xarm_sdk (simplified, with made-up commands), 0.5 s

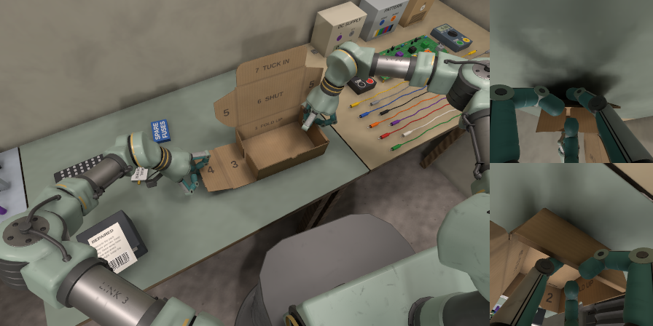R 557 -169 54, -2 26 -97, -99 -12 -1, 9, tips 0 0 146, 17 10 108, -16 10 108. L 528 188 24, 4 -56 -83, 81 50 -30, 9, tips 0 0 147, 17 -9 109, -17 -9 108. Base. Camera 93 215 763, 49 -18 -85, -34 -94 1
right.set_servo_cartesian([556.8, -169.0, 53.6, -179.2, 14.8, -83.0])
right.set_gripper_position(57)
right.move_thumb(0.0, 0.1, 146.3)
right.move_index(16.7, 9.6, 108.1)
right.move_middle(-16.2, 9.6, 108.1)
left.set_servo_cartesian([528.4, 188.0, 24.5, -160.3, 28.3, 131.4])
left.set_gripper_position(57)
left.move_thumb(0.0, 0.0, 146.7)
left.move_index(16.6, -9.4, 108.7)
left.move_middle(-16.7, -9.4, 108.2)
base.move(0.0, 0.0, 0.0)

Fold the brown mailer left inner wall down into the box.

right.set_servo_cartesian([555.3, -169.0, 44.1, -179.5, 15.2, -83.2])
right.set_gripper_position(81)
right.move_thumb(0.0, 0.3, 146.6)
right.move_index(20.7, 12.6, 118.1)
right.move_middle(-16.0, 9.2, 107.7)
left.set_servo_cartesian([529.1, 181.2, 34.2, -160.0, 29.4, 130.4])
left.set_gripper_position(58)
left.move_thumb(0.0, 0.4, 147.3)
left.move_index(16.4, -9.6, 109.1)
left.move_middle(-17.0, -9.8, 107.8)
